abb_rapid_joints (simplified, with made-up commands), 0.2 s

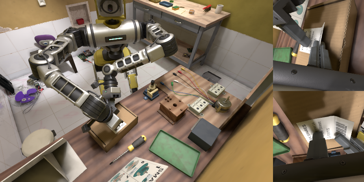R joints 98 24 -102 64 -57 82 -85, 521 -87 81, -20 33 -92, -85 -52 0, 0. L joints 102 -2 -111 103 -138 76 48, 474 -103 83, 79 -15 -59, -60 -37 -71, 0. Torso joints 217. Base. Camera 864 -108 647, -65 20 -73, 28 96 2
T_ROB_R: MoveAbsJ [97.6,23.5,-102.5,64.1,-56.6,81.9,-84.7], v10, fine, tool0;
T_ROB_R: g_MoveTo 0.0;
T_ROB_L: MoveAbsJ [102.4,-2.1,-111.4,103.1,-138.2,76.3,48.0], v10, fine, tool0;
T_ROB_L: g_MoveTo 0.2;
Set_torso [217.3];
Set_base [0.0,0.0,0.0];

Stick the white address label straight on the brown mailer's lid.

T_ROB_R: MoveAbsJ [97.3,23.5,-102.7,64.0,-56.8,81.8,-84.9], v20, fine, tool0;
T_ROB_L: MoveAbsJ [102.7,-1.8,-111.3,103.1,-138.0,76.1,47.7], v20, fine, tool0;
T_ROB_L: g_MoveTo 18.1;
Set_base [0.0,-0.1,0.0];
